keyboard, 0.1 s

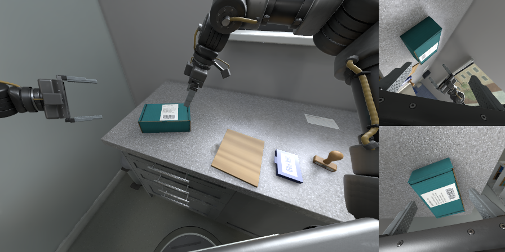R -3 256 435, -34 94 4, -9 1 -100, 100. L -325 238 376, 79 33 52, -2 -83 56, 110. Base. Head -8 44. Camera 423, 0 70 72, 100 0 0

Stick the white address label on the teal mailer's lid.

R> d22 r8 s4 e1 z4
